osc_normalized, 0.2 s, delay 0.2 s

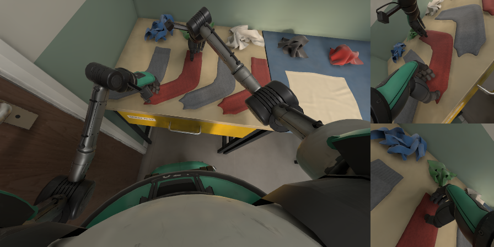R 681 -126 797, 0 0 -100, 97 -25 0, 39, tips 15 20 124, 21 74 125, 4 74 125, -12 75 122, -28 77 109. L 460 78 796, 0 0 -100, -82 57 0, 39, tips 15 -20 125, 21 -74 126, 4 -74 125, -12 -75 122, -28 -77 109. Base. Head -8 57. Camera 138 -9 1228, 38 -7 -92, -13 -99 2

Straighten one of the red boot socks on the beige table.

[0.000, 0.000, -0.007, 0.000, 0.000, 0.000, 0.17, 0.000, 0.006, 0.003, 0.006, -0.001, 0.000, 0.000, 0.000, 0.000, 0.000, 0.000, 0.000, 0.000, 0.000, 0.000, 0.000, 0.000, 0.000, 0.000, 0.000, 0.000, 0.14, 0.000, 0.000, 0.000, 0.000, 0.000, 0.000, 0.000, 0.000, 0.000, 0.000, 0.000, 0.000, 0.000, 0.000, 0.000, 0.000, 0.000, 0.000, 0.000, 0.000]
